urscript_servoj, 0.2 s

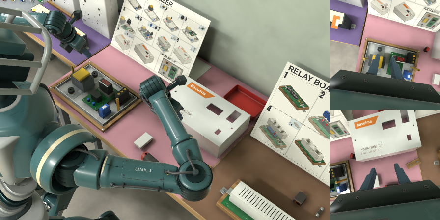R joints 86 60 -79 127 -110 87 66, 446 -220 172, 42 0 -91, 1 -100 1, 51. L joints 82 59 -74 126 -111 89 65, 447 218 178, 43 -1 -91, 0 -100 1, 29. Torso joints 317. Base. Camera -221 -792 1214, 48 44 -76, 67 -74 0
servoj([1.4981, 1.0387, -1.3788, 2.2082, -1.9210, 1.5238, 1.1456]) # right
rq_move(136) # right
servoj([1.4323, 1.0252, -1.2854, 2.2051, -1.9297, 1.5619, 1.1409]) # left
rq_move(188) # left
set_torso([0.317])
set_base([0.000, 0.000, 0.0000])

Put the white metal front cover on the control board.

servoj([1.4974, 1.0408, -1.3786, 2.2084, -1.9208, 1.5220, 1.1442]) # right
servoj([1.4329, 1.0230, -1.2856, 2.2051, -1.9301, 1.5637, 1.1423]) # left
set_base([0.000, -0.018, 0.0000])
